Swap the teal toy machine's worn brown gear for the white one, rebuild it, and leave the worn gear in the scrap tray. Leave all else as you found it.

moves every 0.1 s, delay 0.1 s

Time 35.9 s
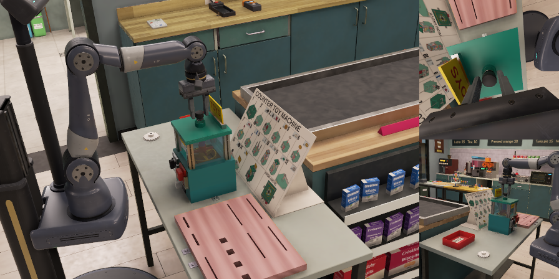C530 R479684613500600499402499479037e400616589

R500500500501552500500
R499500499500553500500
R499500499500549500481
R500499499500527500500
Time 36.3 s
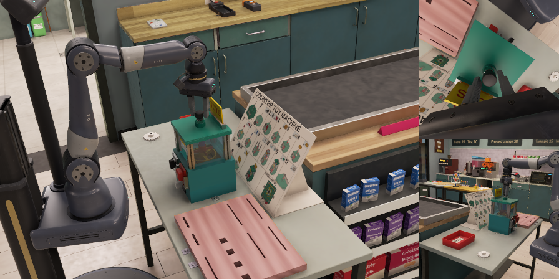C530 R479684613500600499416500554037e399616589

R500499499500502500500
R500499499500476499500
R500499499500457499500
R500499499500450500500
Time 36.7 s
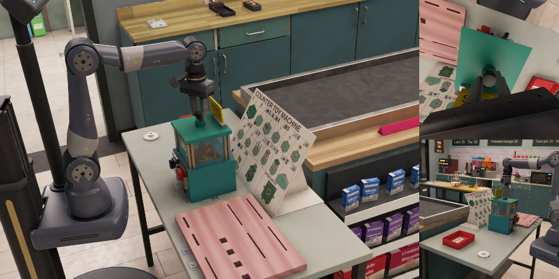C530 R479684613500600500411500546028e399616589

R500499499499448500500
R500499499500448499500
R501499499500448499500
R501499499500449499500
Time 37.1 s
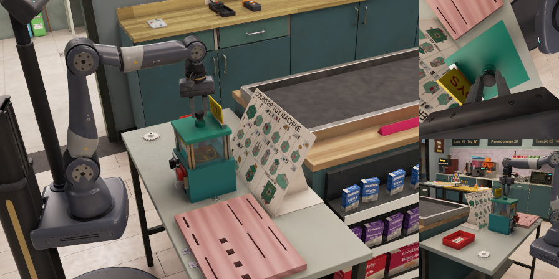C530 R479684613499600499404499470028e399616589

R501499499500448499500
R501499499500447499500
R501499499500448499500
R501499499500448499500
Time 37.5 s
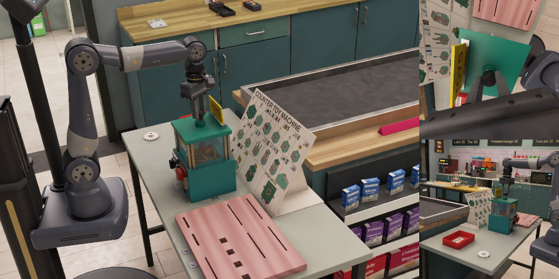C530 R479684613499600499453499412028e399616589

R501499499500448499500
R501499500500448499500
R501499500500449499500
R501499500500448500500
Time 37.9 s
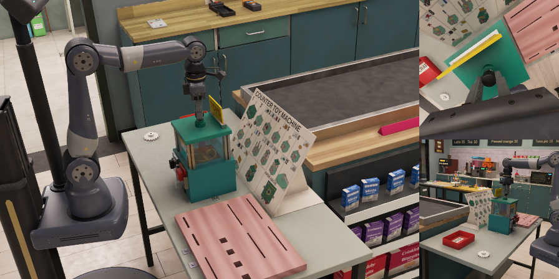C530 R479684613500600499528499404028e399616589

R501499500500448500500
R501499500501448499500
R501499500501448499500
R501499500500448500500
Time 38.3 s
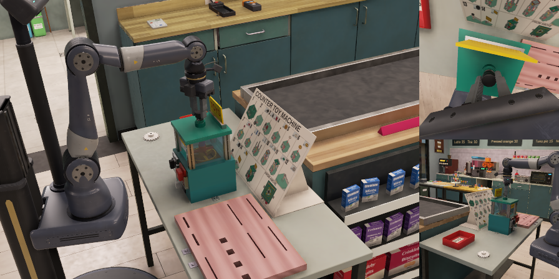C530 R479684613500600499588500452028e399616589

R501499500500448500500
R501499500500449500500
R501499500500449500500
R500499500500448500500
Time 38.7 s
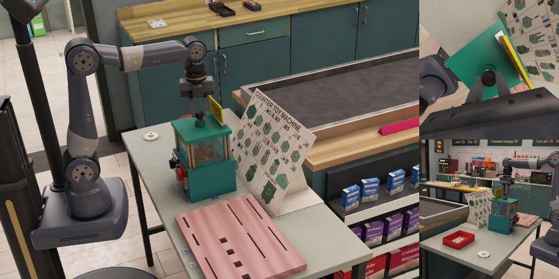C530 R479684613500600499596501527028e400616589

R500499500500449500500
R500499500500447500500
R500499500500451500500
R500499500500470500500
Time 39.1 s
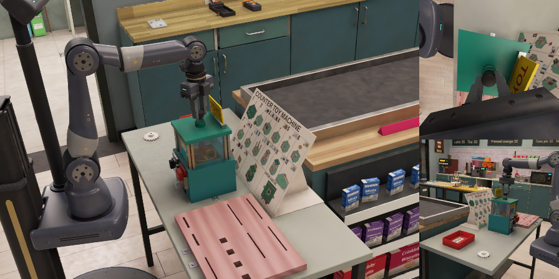C530 R479684613500600499550501587028e400616589

hold
hold
hold
R500499499
R500498499
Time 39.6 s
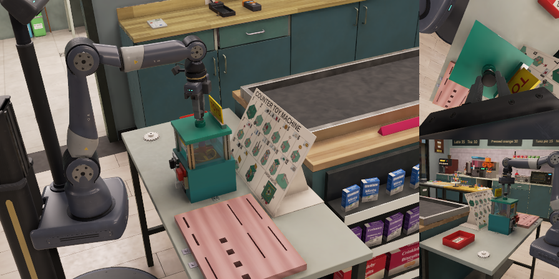C530 R479684613500600499535501594028e400616589

hold
hold
R500499500500499500500
hold
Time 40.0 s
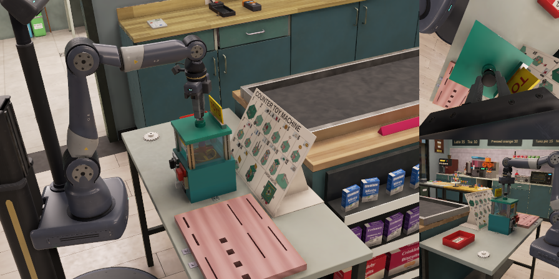C530 R479683613500600499535501594028e400616589

hold
R500493499
R500486499
R501481496
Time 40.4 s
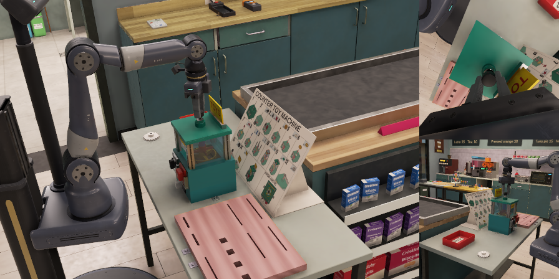C530 R479681613499600499534501594028e399616589

R502482490500501500500
R507490477500504500500
R513500465500507500500
R516510458500511500500
